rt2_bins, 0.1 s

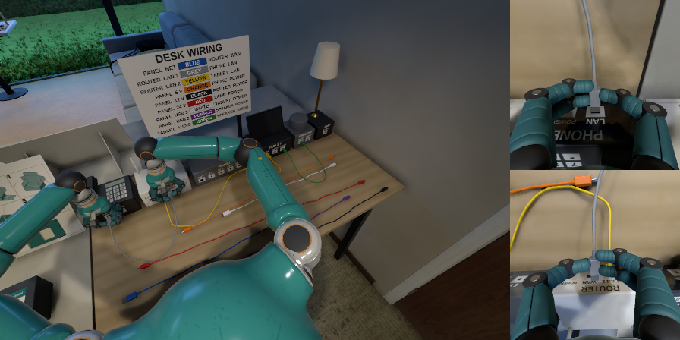R 529 2 86, -1 0 -100, 1 100 0, 7, tips 0 -14 129, 12 8 132, -12 12 130. L 567 227 31, 2 -1 -100, 8 100 -1, 7, tips 0 14 129, 12 -9 130, -12 -12 131. Base. Camera -69 -30 754, 61 -33 -72, -49 -87 -1

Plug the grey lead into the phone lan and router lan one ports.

0 128 128 128 128 128 128 255 128 128 128 128 128 128 128 128 128 130 129 128 128 128 128 255 128 128 128 128 128 128 128 128 128 128 128 128
